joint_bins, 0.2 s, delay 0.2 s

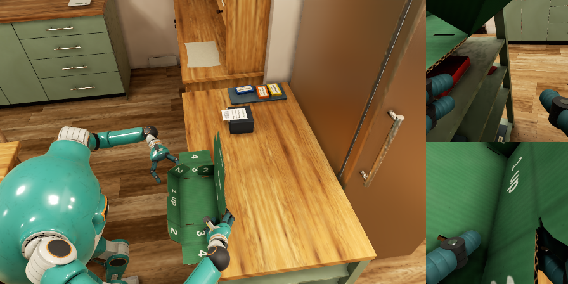R joints 79 64 -51 95 125 -43 -2, 571 -58 877, 14 88 -46, 84 14 52, 30, tips 0 -24 145, 12 24 147, -12 24 147. L joints 10 45 17 119 112 -67 13, 391 221 816, 29 -91 -29, -95 -25 -17, 80, tips 0 49 146, 12 -48 147, -12 -48 147. Torso joints 375. Base. Camera 490 -683 1898, 8 70 -71, 99 -14 -3

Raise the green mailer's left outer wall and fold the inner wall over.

128 128 128 128 128 128 128 85 128 128 128 128 128 128 128 128 128 131 134 132 136 127 134 144 162 128 128 128 128 128 128 128 128 128 128 128 128 128
